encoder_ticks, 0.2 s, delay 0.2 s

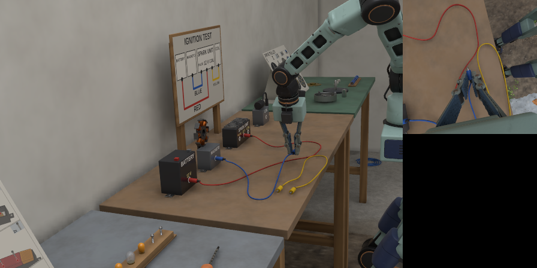R joints -80 48 -70 126 39 46 75, 378 69 916, 0 -30 -95, -100 -2 0, 11. Torso joints 373. Base. Camera 7 1595 1414, 40 -87 -27, -91 -40 -7
1138,2591,1255,3485,2492,2571,2899,11,373,0,0,2048

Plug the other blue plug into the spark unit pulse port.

1243,2452,1297,3521,2390,2401,2555,6,373,0,0,2048
